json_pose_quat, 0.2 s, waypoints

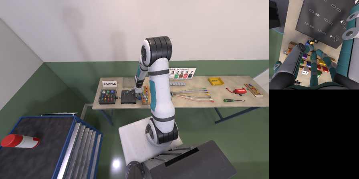R 483 -43 915, 0 0 -100, 71 -71 0, 11, tips 0 -13 147, 113 -36 129, 8 11 146, -8 11 147, -113 -36 129. Base. Camera 11 163 1723, 55 -19 -81, -33 -94 0
{"arm": {"position": [0.483, -0.043, 0.915], "rotation": [0.001, 0.924, 0.383, 0.002], "gripper": 0.011, "thumb": [0.000, -0.013, 0.147], "index": [0.113, -0.036, 0.129], "middle": [0.008, 0.011, 0.146], "ring": [-0.008, 0.011, 0.147], "little": [-0.113, -0.036, 0.129]}, "base": [0.000, 0.000, 0.000]}

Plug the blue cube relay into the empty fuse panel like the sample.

{"arm": {"position": [0.472, -0.050, 0.912], "rotation": [0.001, 0.879, 0.477, 0.002], "thumb": [0.000, -0.013, 0.146], "index": [0.114, -0.037, 0.129], "ring": [-0.008, 0.011, 0.146], "little": [-0.114, -0.037, 0.128]}}
